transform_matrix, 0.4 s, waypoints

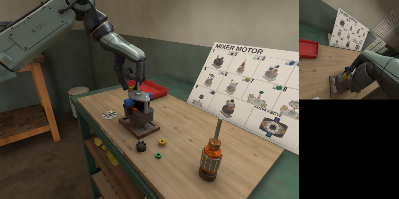R 619 156 157, 0 0 -100, 94 -34 0, 7, tips 20 37 149, 21 74 151, 8 53 90, -13 48 79. Camera 524 -346 350, 27 86 -43, 96 -29 2
matrix: 0.339 0.941 0.002 0.619 0.941 -0.339 -0.001 0.156 0.000 0.002 -1.000 0.157; gripper: 0.007; thumb: 0.020 0.037 0.149; index: 0.021 0.074 0.151; middle: 0.008 0.053 0.090; ring: -0.013 0.048 0.079

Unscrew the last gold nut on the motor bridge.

matrix: 0.007 1.000 0.001 0.620 1.000 -0.007 0.002 0.156 0.002 0.001 -1.000 0.156; gripper: 0.000; thumb: 0.021 0.052 0.144; index: 0.023 0.057 0.145; middle: 0.008 0.052 0.086; ring: -0.013 0.048 0.076
